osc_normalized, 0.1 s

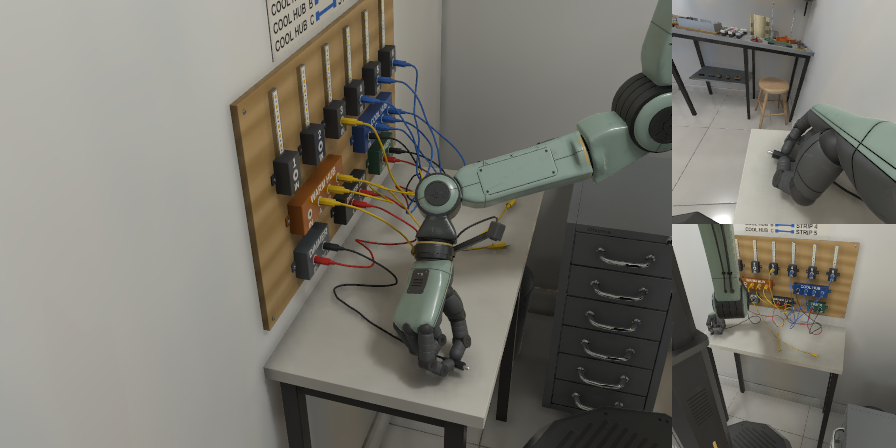R 229 383 14, -41 -4 -91, -3 100 -3, 0, tips 23 44 128, 25 68 130, 8 53 76, -14 50 68. Base. Camera -223 1052 780, 61 -59 -53, -72 -69 -6

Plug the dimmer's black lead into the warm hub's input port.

[0.002, 0.001, 0.025, 0.000, 0.000, 0.000, 1.00, 0.000, 0.000, 0.000, 0.000, 0.000, 0.000, 0.000, 0.000, 0.000, 0.000, 0.006, -0.002, 0.000, 0.000, 0.000]
